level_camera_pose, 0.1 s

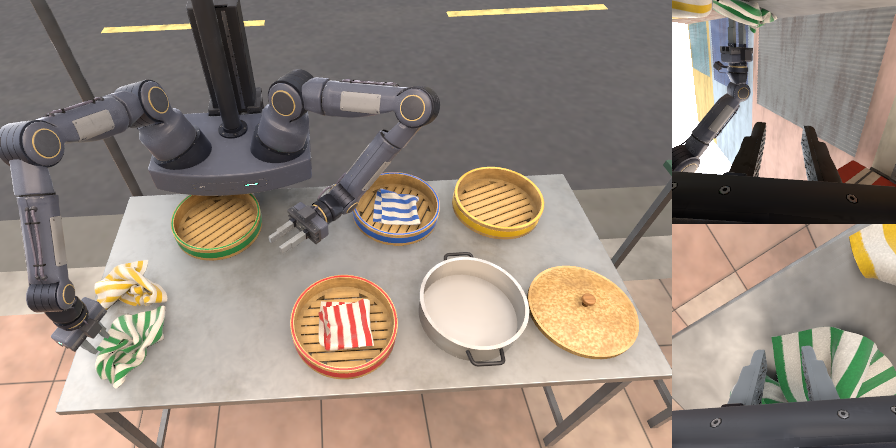R -617 1021 506, 1 100 2, 37 -2 93, 33. L -165 883 702, -74 0 -68, 68 -1 -74, 34. Base. Camera 1796, -2 76 65, 100 2 0
R346755377501600502537498593033 L459721426426500432568499426034 B500500500

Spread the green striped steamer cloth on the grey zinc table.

R346756377 L459721426426500433567499426034
